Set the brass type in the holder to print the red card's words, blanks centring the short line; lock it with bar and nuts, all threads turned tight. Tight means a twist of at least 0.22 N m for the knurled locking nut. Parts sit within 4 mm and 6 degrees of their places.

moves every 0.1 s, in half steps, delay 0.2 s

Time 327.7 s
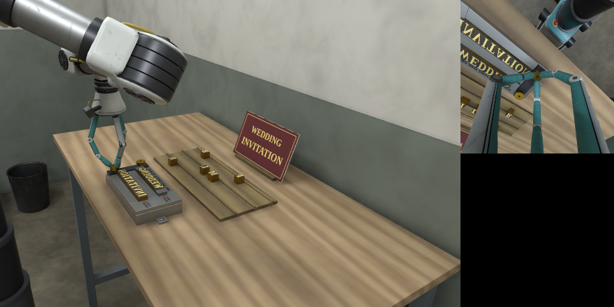C524 R423616492500600501441500581013t500486700i512507699m490505698e467534412

R498512497500656500500m492505504
R498514497500654500500i499500500m492506504
R498514497500654500500i502498500m491506504
R496514498501654502500i503497500m491506504e456560476
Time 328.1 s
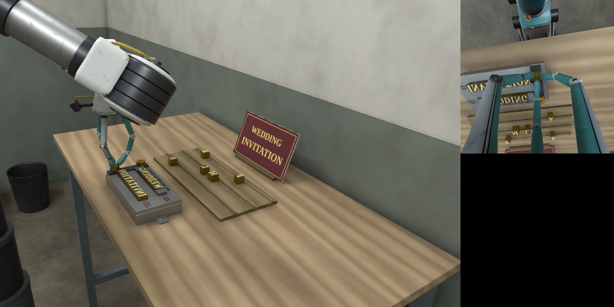C524 R424616492501600501520499598013t500486699i509510699m490505699e462543410

R496512498501656502500m490506504e454560477
R496514498501656502500m490506504e451560479
R498514497501656502500e445562480
R498514497500654500500m492506504e460542482
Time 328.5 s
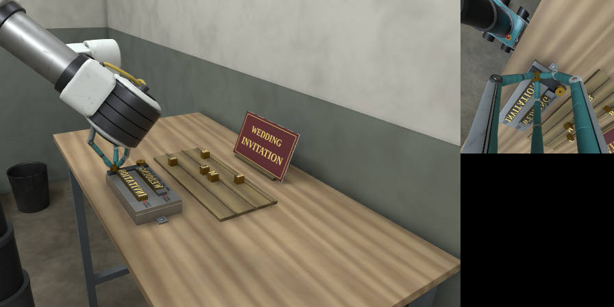C524 R423616492501600501591499542015t500486699i512507699m488507699e454554407

R497514495500654500500e462538484
R498514497501654502500m492505505e457542485
R498514497501648502500m492504505e444552483
R498514497501608502500
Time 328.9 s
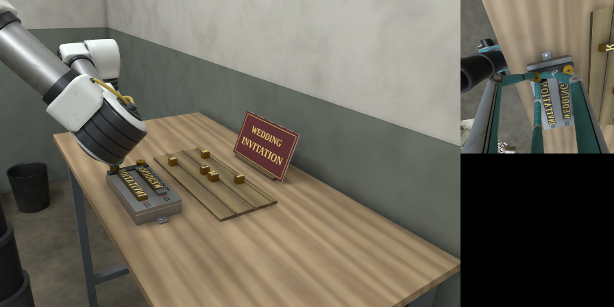C524 R424616492501600500596499472015t500487699i512507699m488508699e449559407

R498514497500564500500m492502505
hold
Rm491500504
Rm491500504
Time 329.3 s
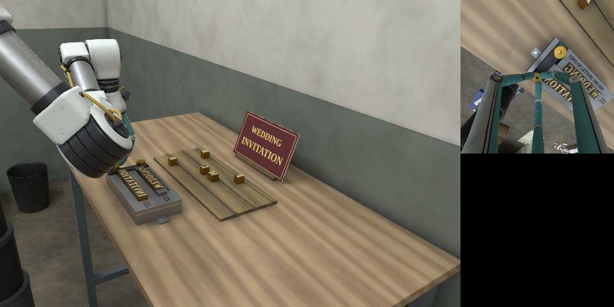C524 R424616492500600500567500426015t500486699i512507699m489510699e443566406

Rm491500504
Rm491499504
R496508498
R496500498500500500500m491499504
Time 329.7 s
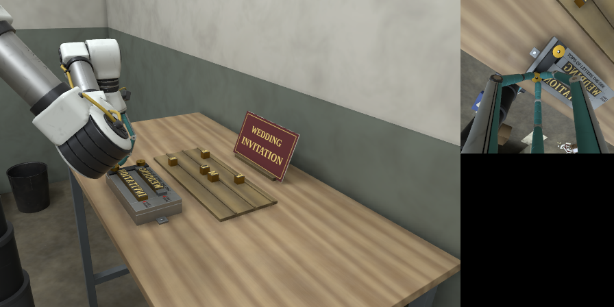C524 R424616492501600500565499424015t500486699i512507699m488509700e442566406

R494498499500466500500m491499504
R494496499500420500500m491498503
R495498496500380500500e555446493
R498498497500360500500m502499498
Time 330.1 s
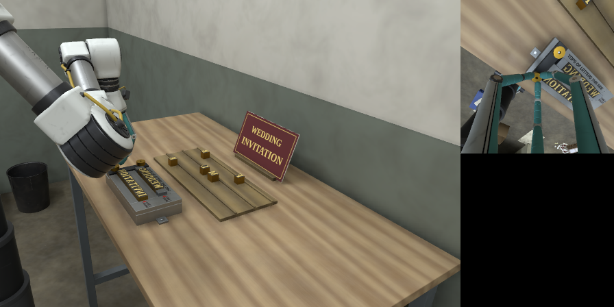C524 R424615492501600500571499430016t500486699i512507699m486508702e443566406

R499498498500352500500m507500497
R499498498498350501500m507500497
R497498499498350501500e551436506
R497498499498350501500m502500499
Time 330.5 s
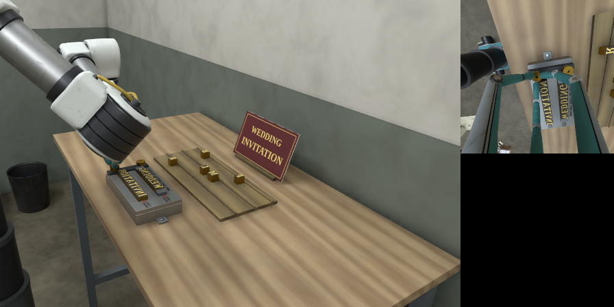C524 R424615492501600500600499497016t500486699i512507699m485507701e451557406

R497498499498350501500
R497498499498350501500
R497498499498350501500e538440511
R498498501498350501500
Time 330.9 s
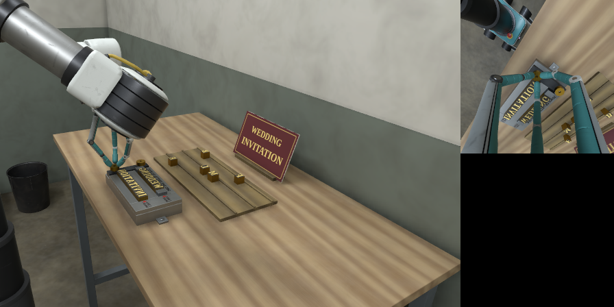C524 R423615491501600500570500572015t500486699i512507699m488507699e459548408

R498498501498348501500
R498498501500348500500
R497498499500348500500
R496498500500350500500e526442514
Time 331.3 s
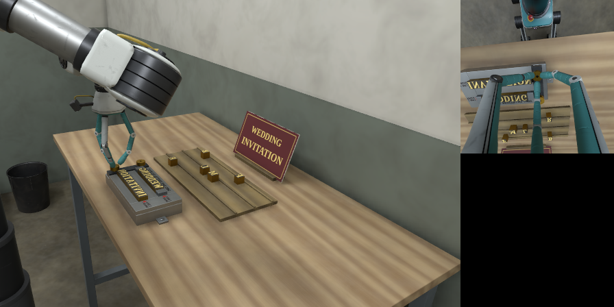C524 R424615491501600500495500600015t500486699i512507699m488507699e464539411

R498498501498350501500
R497498502497350499500
R498498501497350499500
R496498500500348500500
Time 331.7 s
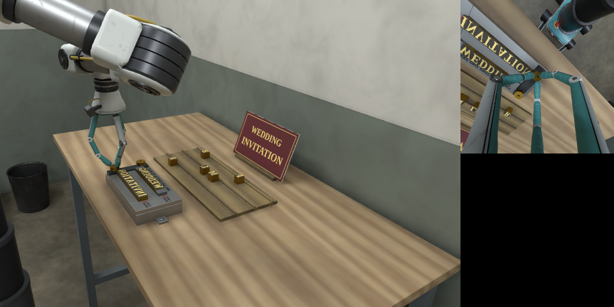C524 R424615491501600500423500564015t500486699i512507699m488507699e468530413

R497498499500348500500
R497498499498348501500e517440520
R498498501498350501500
R498498501498350501500
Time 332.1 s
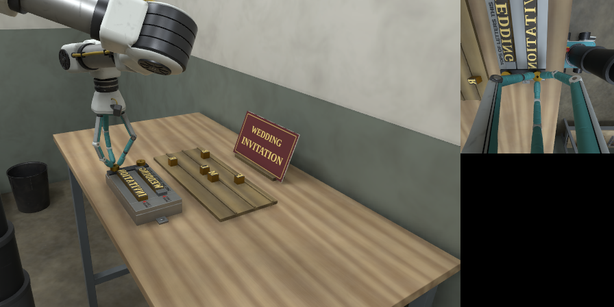C524 R423615491501600500401501486015t500486699i512507699m488507699e471522417

R498498501500350500500
R497498499500348500500
R497500499500348500500
R497504502499354498500e505444530
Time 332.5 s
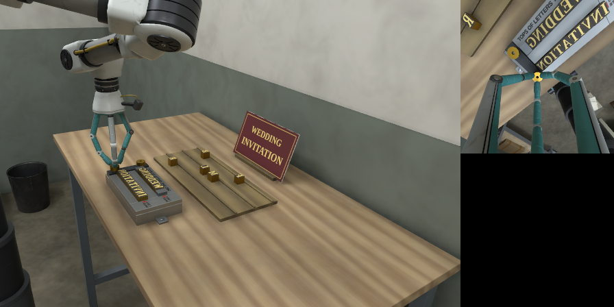C524 R423615491500600500443500418015t500486699i512507699m488507699e473513421

R497510502500424500500
R498514501500514500500
R497512499500592500500
R499512498500634500500
